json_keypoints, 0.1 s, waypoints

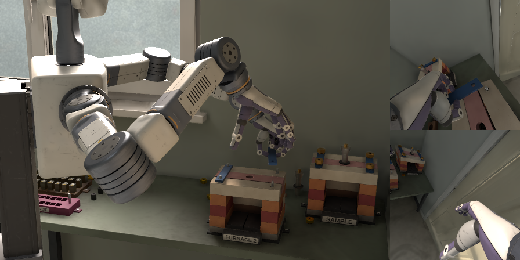R 420 -381 491, 0 0 -100, 100 0 0, 96, tips 15 -12 123, 21 106 124, 4 106 125, -13 107 122, -28 104 102. L 683 146 244, -5 -13 -99, -93 38 0, 12, tips 18 -28 107, 17 -64 108, 6 -45 63, -10 -43 56, -22 -42 51. Base. Camera -41 -1502 896, 26 92 -30, 96 -27 0
{"right": {"points": [420.2, -380.9, 611.1, 362.0, -380.8, 491.2, 478.0, -381.0, 491.1], "thumb": [15.0, -12.0, 123.1], "index": [21.1, 105.7, 124.2], "middle": [4.0, 106.3, 125.3], "ring": [-12.5, 106.7, 121.6], "little": [-28.1, 104.4, 102.2]}, "left": {"points": [688.8, 161.9, 362.5, 667.9, 152.5, 243.6, 697.4, 140.4, 243.6], "thumb": [17.7, -27.8, 106.9], "index": [17.5, -64.3, 108.2], "middle": [6.2, -45.2, 62.6], "ring": [-10.0, -42.8, 56.1], "little": [-21.9, -41.8, 50.9]}, "base": [0.0, 0.0, 0.000]}

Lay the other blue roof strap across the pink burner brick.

{"right": {"points": [420.2, -381.1, 610.3, 362.1, -381.0, 490.3, 478.1, -381.1, 490.2], "thumb": [14.9, -12.0, 123.1]}, "left": {"points": [689.7, 130.9, 327.5, 672.7, 121.6, 208.6, 689.8, 111.3, 208.6], "thumb": [17.7, -35.8, 102.8], "index": [19.2, -54.3, 103.2], "middle": [6.3, -44.9, 63.2], "ring": [-10.1, -43.0, 56.0], "little": [-21.5, -41.8, 50.8]}}
